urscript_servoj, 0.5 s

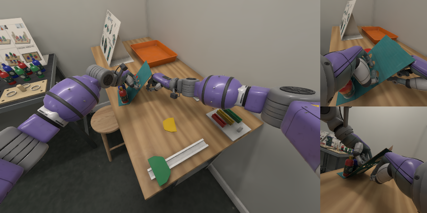R joints 94 40 -87 78 5 5 87, 662 -54 866, 30 58 -76, 74 36 57, 0, tips 15 42 124, 16 53 126, 6 44 68, -10 41 60. L joints 87 21 -57 72 50 -46 59, 687 -6 878, 5 -62 -78, -100 -8 0, 6, tips 17 -32 107, 18 -61 108, 6 -45 63, -10 -43 56. Torso joints 389. Base. Head -11 48. Camera 177 -16 1267, 65 -13 -74, -20 -98 0
servoj([1.6423, 0.6932, -1.5197, 1.3542, 0.0820, 0.0890, 1.5188]) # right
rq_move(255) # right
set_thumb([0.015, 0.042, 0.124]) # right
set_index([0.016, 0.053, 0.126]) # right
set_middle([0.006, 0.044, 0.068]) # right
set_ring([-0.010, 0.041, 0.060]) # right
servoj([1.5181, 0.3693, -0.9982, 1.2507, 0.8810, -0.8026, 1.0306]) # left
rq_move(240) # left
set_thumb([0.017, -0.032, 0.107]) # left
set_index([0.018, -0.061, 0.108]) # left
set_middle([0.006, -0.045, 0.063]) # left
set_ring([-0.010, -0.043, 0.056]) # left
set_torso([0.389])
set_base([0.000, 0.000, 0.0000])
set_head([-0.2000, 0.8392])

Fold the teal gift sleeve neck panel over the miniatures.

rq_move(254) # right
set_thumb([0.015, 0.047, 0.123]) # right
set_index([0.017, 0.049, 0.125]) # right
servoj([1.5188, 0.3691, -0.9983, 1.2512, 0.8798, -0.8048, 1.0329]) # left
rq_move(231) # left
set_thumb([0.017, -0.029, 0.107]) # left
set_index([0.017, -0.064, 0.109]) # left
set_base([0.000, 0.000, -0.0001])
